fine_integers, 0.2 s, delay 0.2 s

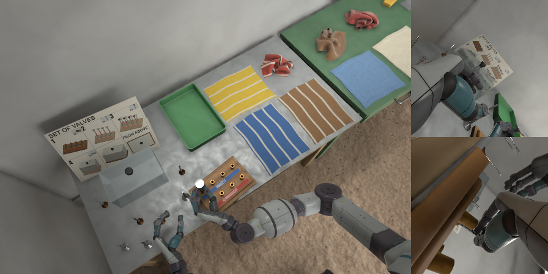R 813 171 125, 91 -34 25, 34 94 5, 1, tips 19 44 153, 27 65 155, 6 67 154. L 776 331 153, 64 -76 -13, -76 -64 0, 37, tips 21 -29 153, 30 -87 155, 6 -87 154. Base. Camera 526 261 1268, 37 -20 -91, -58 -81 -6
81282,17109,12498,2729,12990,-2612,150,1947,4386,15276,2717,6481,15503,567,6671,15449,77564,33095,15260,18319,-8502,16020,3729,2138,-2908,15314,2972,-8680,15475,576,-8674,15404,0,0,0

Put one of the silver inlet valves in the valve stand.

81297,17114,11731,2724,12985,-2616,0,2463,6721,14418,2853,4642,14723,609,6125,15194,77530,33075,15264,18320,-8502,16019,3755,2120,-2863,15326,2970,-8670,15390,579,-8662,15397,-4,-1,0
